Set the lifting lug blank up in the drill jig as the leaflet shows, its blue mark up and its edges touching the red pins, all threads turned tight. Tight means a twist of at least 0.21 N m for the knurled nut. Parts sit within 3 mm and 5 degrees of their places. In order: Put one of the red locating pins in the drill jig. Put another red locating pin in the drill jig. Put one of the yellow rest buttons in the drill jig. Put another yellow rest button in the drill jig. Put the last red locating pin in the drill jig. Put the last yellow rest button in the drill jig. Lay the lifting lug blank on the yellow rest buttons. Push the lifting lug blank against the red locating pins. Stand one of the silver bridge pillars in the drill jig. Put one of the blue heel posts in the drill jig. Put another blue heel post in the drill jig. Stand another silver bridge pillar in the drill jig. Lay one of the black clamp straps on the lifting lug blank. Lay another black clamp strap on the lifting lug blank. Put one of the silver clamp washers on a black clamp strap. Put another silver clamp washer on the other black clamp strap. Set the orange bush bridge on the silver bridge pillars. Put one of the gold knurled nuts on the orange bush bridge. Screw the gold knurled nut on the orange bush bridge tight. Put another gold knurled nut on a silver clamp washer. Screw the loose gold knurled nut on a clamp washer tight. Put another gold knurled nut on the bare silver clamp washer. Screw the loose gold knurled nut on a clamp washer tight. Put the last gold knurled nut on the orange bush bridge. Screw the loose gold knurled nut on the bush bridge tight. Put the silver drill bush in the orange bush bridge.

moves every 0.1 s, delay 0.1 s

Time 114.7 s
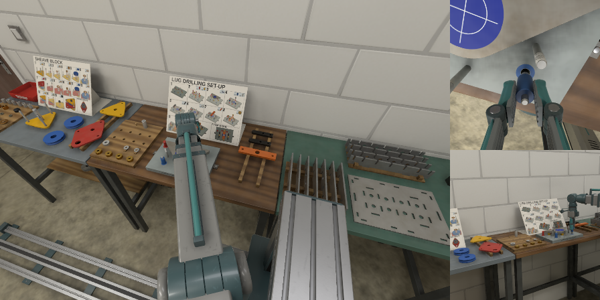C546 R463678400500600500600500510019e468622375

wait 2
R500501500
R500502500
R500504501
R500505501
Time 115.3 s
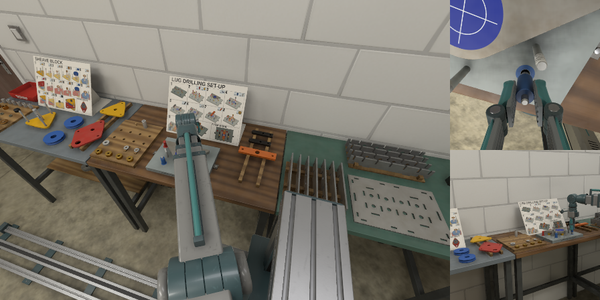C546 R463678400500600500599500510019e468622375

R500506500
R500506500
R500507500
R500507500
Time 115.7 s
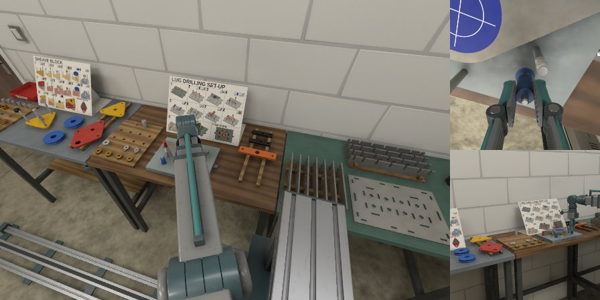C546 R463681400500600500599500510019e468624375

R500507500
R500505500
hold
hold
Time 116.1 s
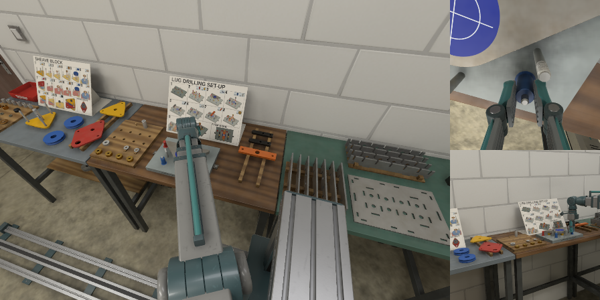C546 R463683400500600500599500510019e468626375

hold
R500501500500500500510
R500501500500500500509
hold
hold
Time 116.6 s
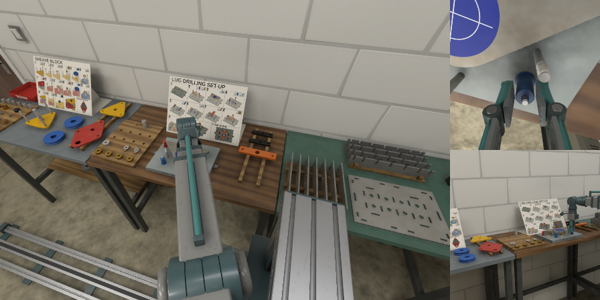C546 R463683400500600500599500510028e468626375

hold
R500493500
R500484500
R496470504500499500500
R490458509500498500500
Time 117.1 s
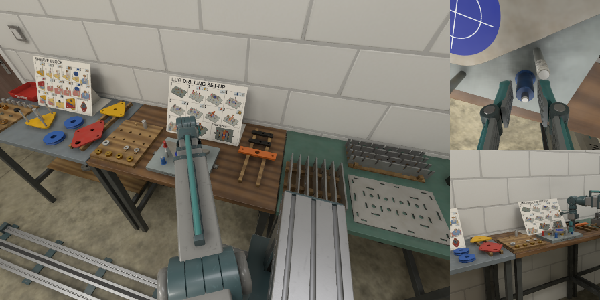C546 R463681400500600500599500510028e468624375

R480454520500497500500
R470458530500497500500
R462468540500497500500
R456478546499496500500
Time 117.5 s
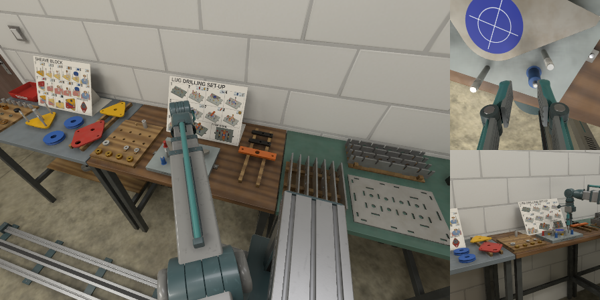C546 R458666406500600501599500513028e463613381

R453488548500496500500
R452494549500495500508
R452500549500495500500
R452503549500495501500
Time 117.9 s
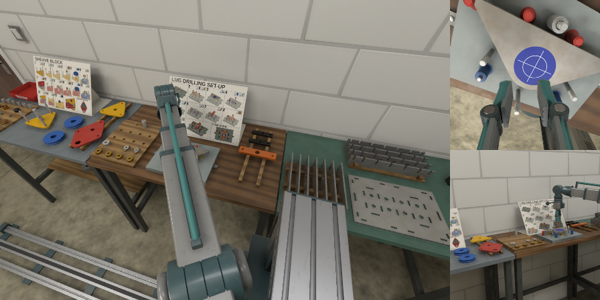C546 R440660424501600500598499518028e445607403

R452506549500495501500
R452508549500495501500
R452509549500495500500
R452509549500495500500
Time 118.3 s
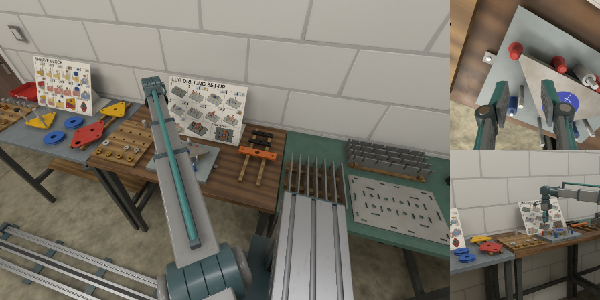C546 R425662439500600500597500524036e434608416

R453509548501495500500
R453510548501495500500
R453510548501496501500
R452510549500496501500
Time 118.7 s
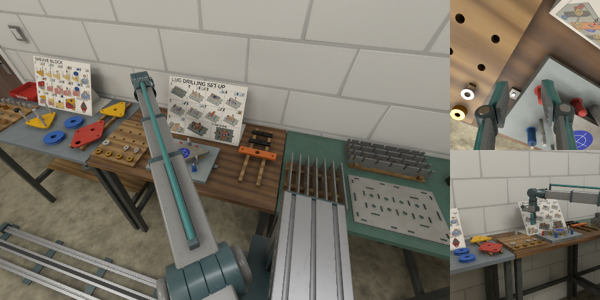C546 R409665456501600500596499529036e419611433

R454510546500496501500
R458512543500497500500
R467514534500498500500
R477515523501498500500
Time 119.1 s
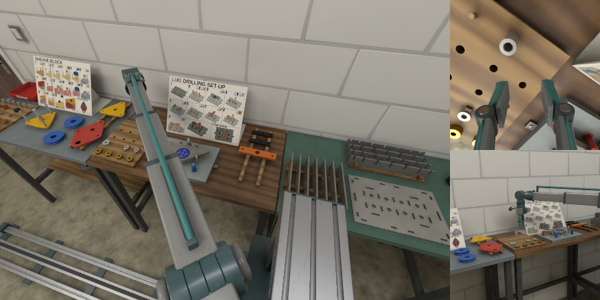C546 R393669472500600500594500534036e404614450

R488511512
R495506505
hold
hold
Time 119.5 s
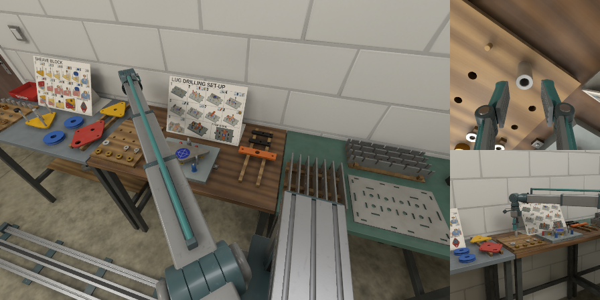C546 R387673478500600500594500535036e398617456

hold
R500509500
R500517500
R500521499
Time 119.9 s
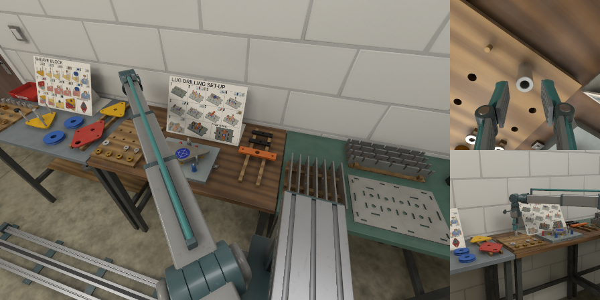C546 R387676479500600501594500535036e398620456

R500517499
R500510499
hold
hold
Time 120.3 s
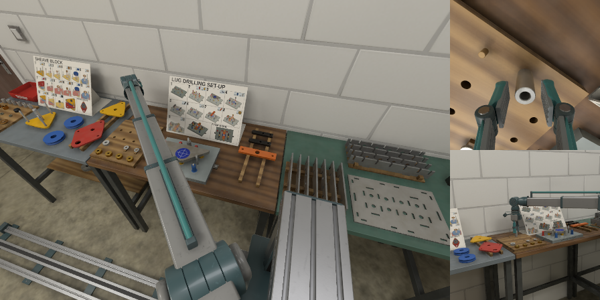C546 R387680478500600501594500535036e398624456

R500500501499500500475
hold
hold
hold
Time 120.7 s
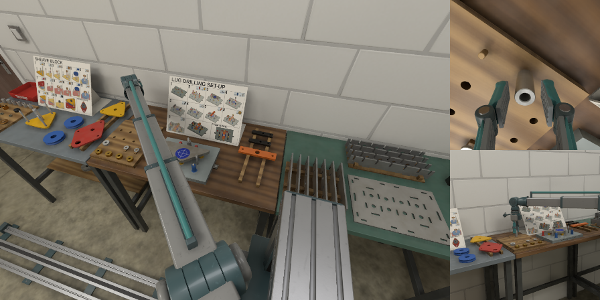C546 R387680478500600500594500535033e398624456

hold
hold
hold
hold
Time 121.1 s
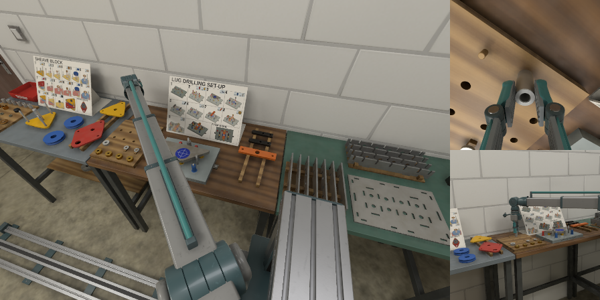C546 R387680478500600500594500535021e398624456

R500490500
R501481499
R503471495
R508467489
R518469476
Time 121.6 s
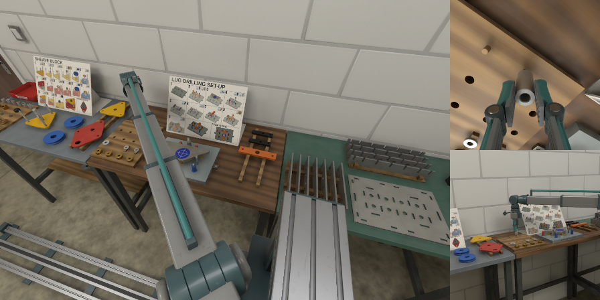C546 R387674478500600500594500535021e399617455

R528474462
R535481451
R538487447
R539491446
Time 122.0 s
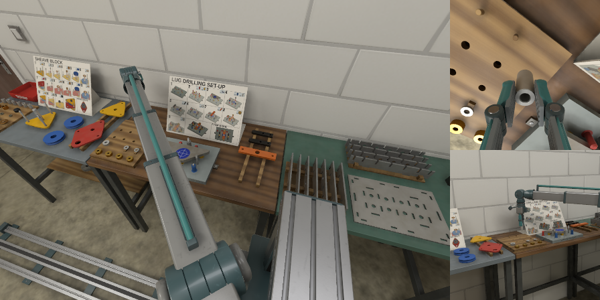C546 R395666467500600500594500535021e406611445

R539493446
R540494446
R540494446
R540494446
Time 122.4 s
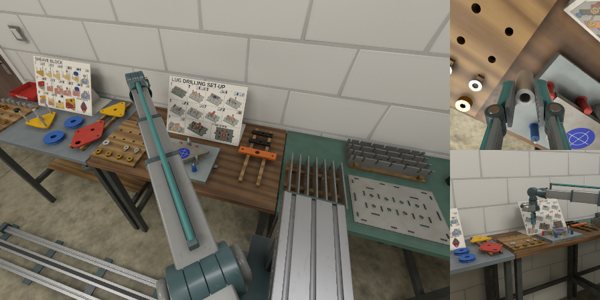C546 R411663446500600500594500535021e423608421

R539494445
R539494445
R539494446
R540494446
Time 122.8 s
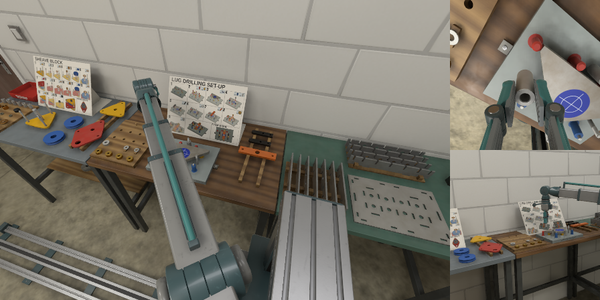C546 R423661429500600500594500535021e432607406

R539495447
R537497449
R533500454
R525505466
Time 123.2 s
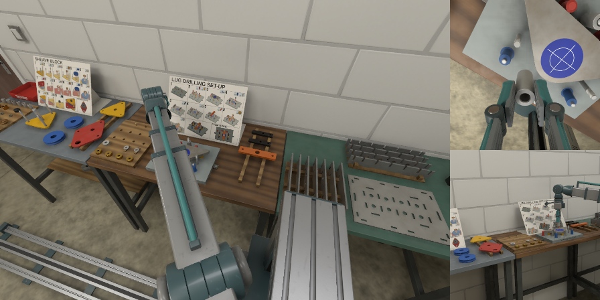C546 R438659408500600500594500535021e448607383

R516508478
R508507490
hold
hold
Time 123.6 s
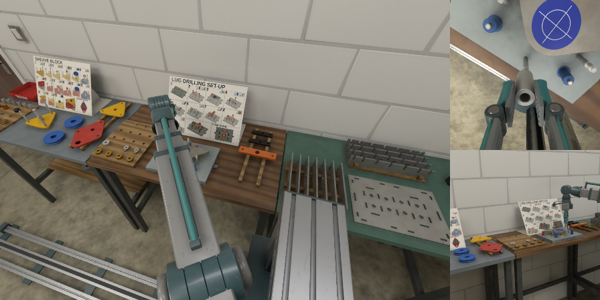C546 R443661401500600500594500535021e451608378

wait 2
R500501500
R499503500
R499505500
R500506500
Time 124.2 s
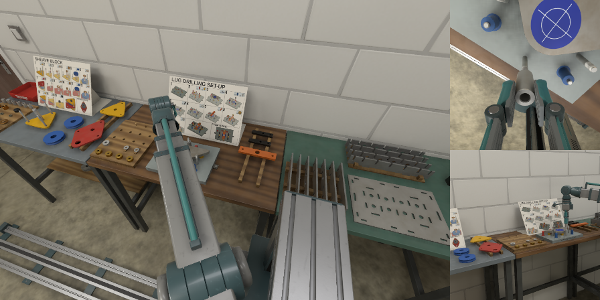C546 R443662401500600500594500535021e451609378

R500506499
R500505499
R500503500
hold
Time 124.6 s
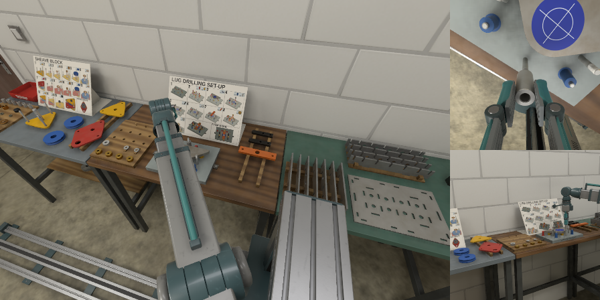C546 R443664401500600500594500535021e451611378

hold
R500500500
hold
R500503500
R500512500
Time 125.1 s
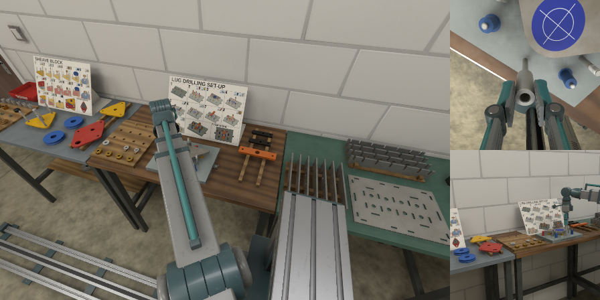C546 R443665401500600500594500535021e451611378

R500523500
R500531500
R500532500
R500529500
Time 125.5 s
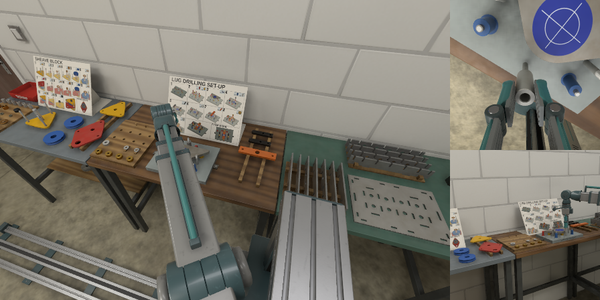C546 R443673401500600500594500535021e451619378

R500522500
R500512499
hold
hold
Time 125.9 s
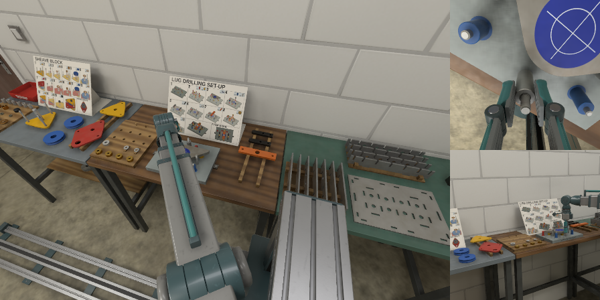C546 R443680401500600500594500535021e451623378

R500500500
hold
R500500500500500500510
R500500500500500500509
hold
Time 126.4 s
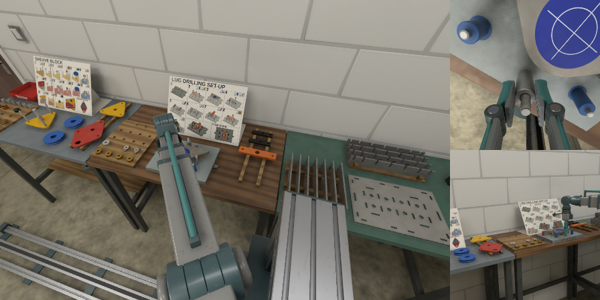C546 R443680401500600500594500535025e451624377

hold
R500497500
R500488500
R502475501500498500500
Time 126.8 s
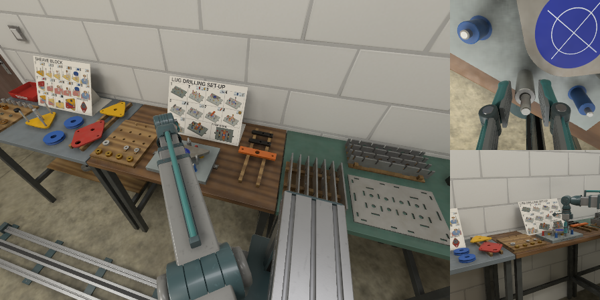C546 R443679401500600500594500535030e451623377

R505461502500496500500
R511450505500493500500
R521446509500491500500
R533450514500489500500
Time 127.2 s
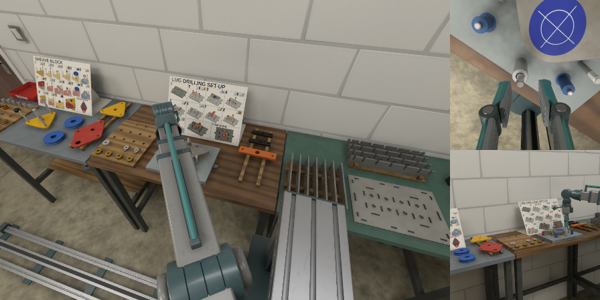C546 R446663402500600500591500542030e454610379

R545461519500488500500
R554474523500487500500
R560488526500486500500
R562498527500485499509
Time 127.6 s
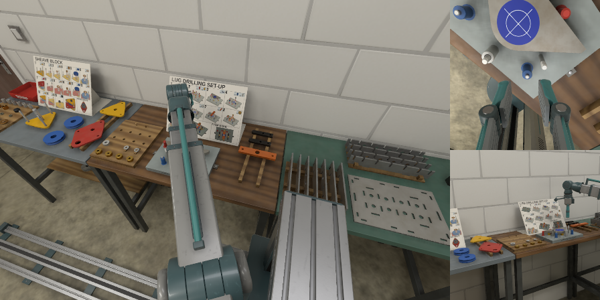C546 R461653408500600500585500553030e464602383

R563507527500485499500
R562512526500485499500
R562516526500485500500
R561518526500484500500
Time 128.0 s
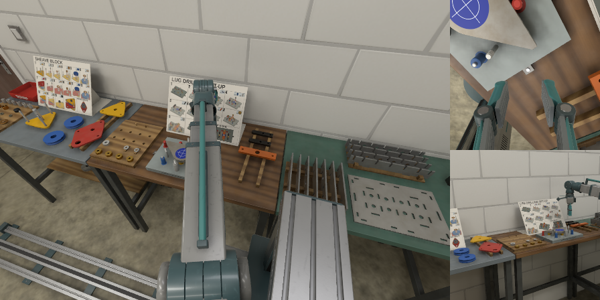C546 R482655417500600500574501568039e481602392

R560521526500484499500
R560522526501484499500
R559523525501485499500
R560523525501485499500
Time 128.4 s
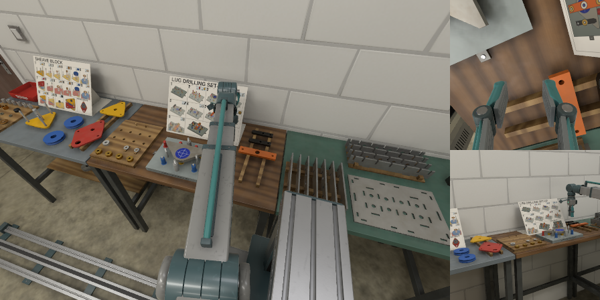C546 R503662426500600500559500581039e499608401

R559523525500486499500
R559522525500486499500
R559522526500487500500
R558523525500488500500
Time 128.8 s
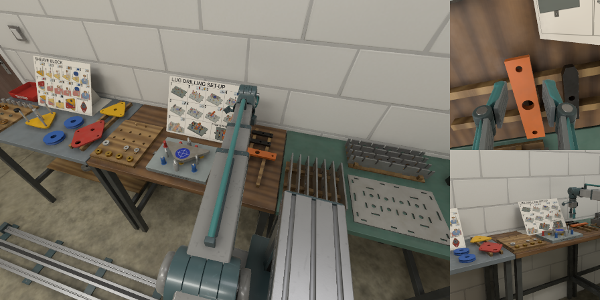C546 R524670435500600500544500590039e517614410

R554523523500490500500
R546523519501492499500
R532521513501494499500
R519517508
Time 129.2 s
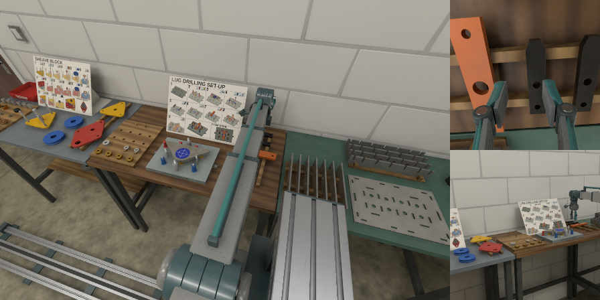C546 R542678443500600500533500594039e533621418

R509510504
hold
R501501500
R500500500500500500500
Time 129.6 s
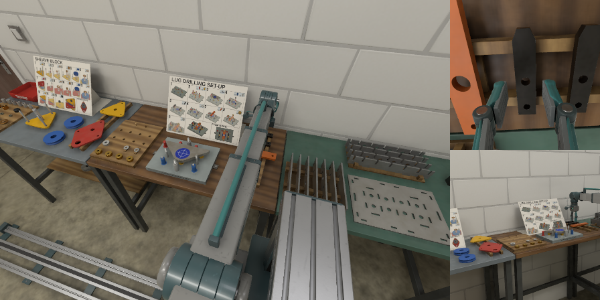C546 R546681444500600500531500595039e538625420

hold
R499502500
R499509501
R499515501
R500516501
R500512501
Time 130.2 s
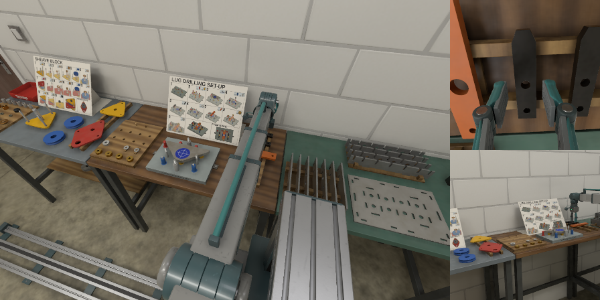C546 R545685444500600500531500595039e538628421

hold
hold
R500501500500499500475
hold
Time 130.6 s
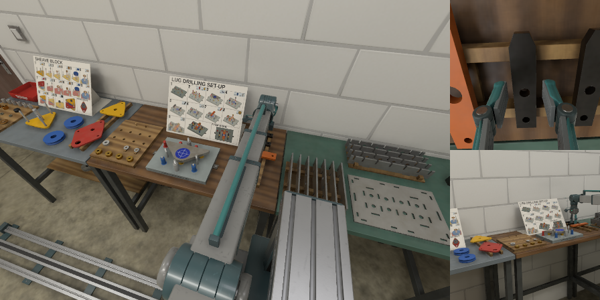C546 R545687445500600500531500595039e538629421

hold
hold
hold
hold
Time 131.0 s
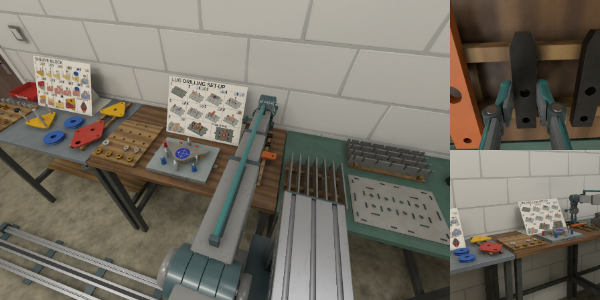C546 R545687445500600500531500595025e538630421

hold
hold
R495491496500503500500
R488483492500507500500
R476479484500513500500
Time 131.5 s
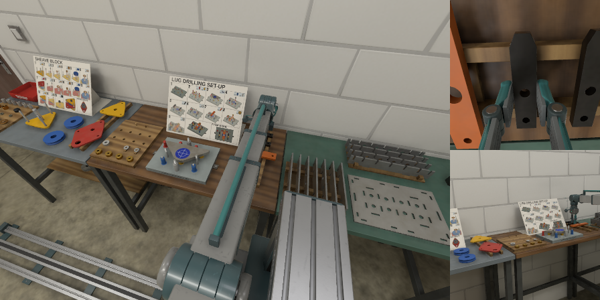C546 R545687444500600500531500595024e537629421

R466480478500518500500
R460485475500521500500
R459488476500522500500
R461491477500522500500
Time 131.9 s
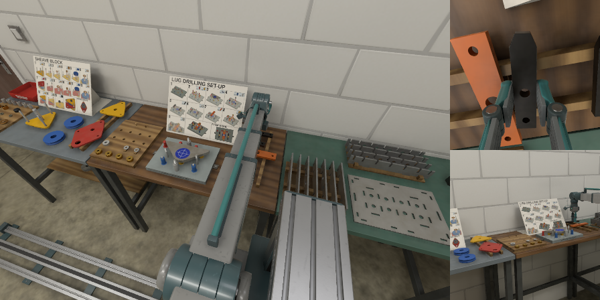C546 R535680438500600500549500587024e528624414

R463492479500522501500
R464492481500522501500
R465492482500522500500
R465493483500522500500
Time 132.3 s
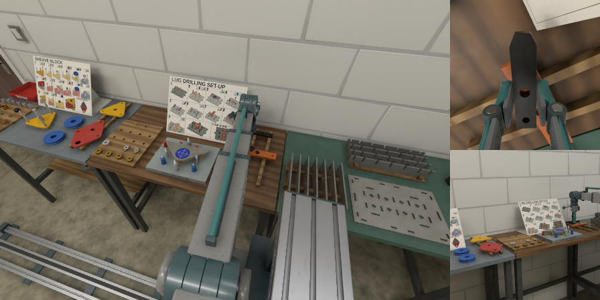C546 R522677430500600500570500571024e516621406

R466493483500522500500
R466493484500522501500
R466493484500522501500
R465493485500522501500
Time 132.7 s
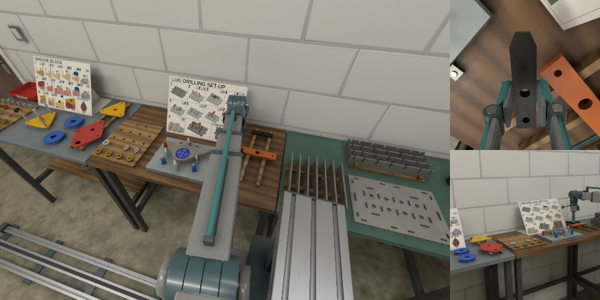C546 R510675425501600500587499550024e506619400

R465493485500522500500
R465493485500522500500
R464493485500522500500
R463492486500522500500
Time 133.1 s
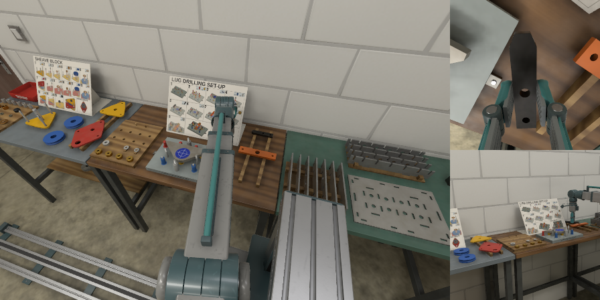C546 R497673419501600500597499525024e496618394

R461492486500522501500
R458491486500522501500
R456492485500522501500
R455494486500521500500
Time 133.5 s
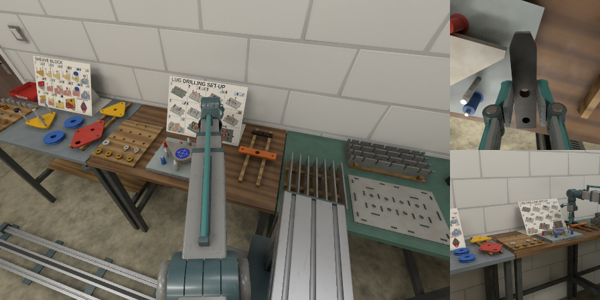C546 R482670414500600500600500495024e481615388

R457497487500519500500
R466501490500515500500
R476505493500510501500
R488505497
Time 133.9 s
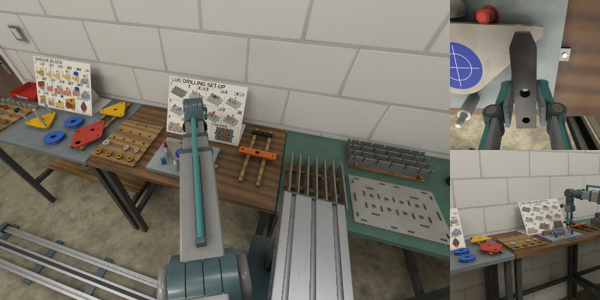C546 R469669410501600500597499476024e472615385

R495503499
hold
hold
hold
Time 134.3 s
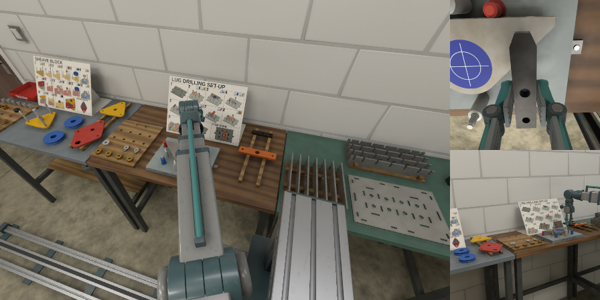C546 R466670409500600500596500472024e470616385

hold
R501501500
R501502500
R500504500
R500505500
R500506500
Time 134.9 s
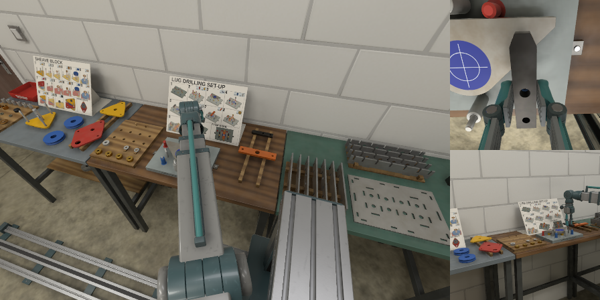C546 R466672409500600500596500472024e470617385

R500506500
R500506500
R500507500
R500507499
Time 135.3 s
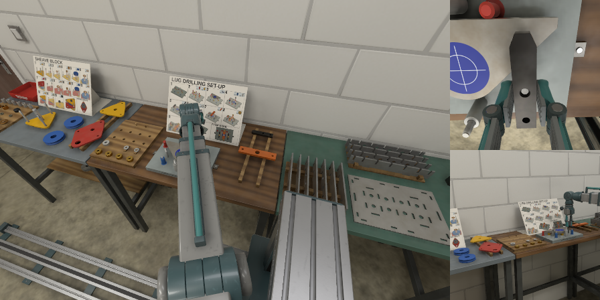C546 R466674409500600500596500472024e470619385

R500507499
R500506500
R500506500
R500506500
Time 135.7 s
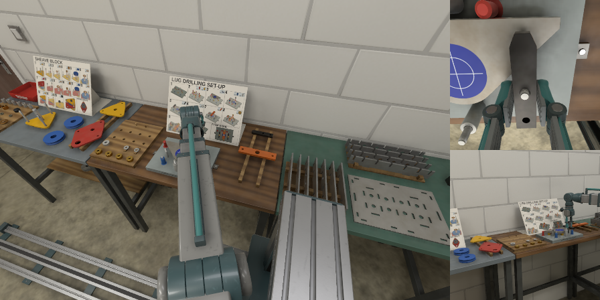C546 R466677409500600500596500472024e470621384

R500504500
R500502500
hold
hold
R500500500500500500510
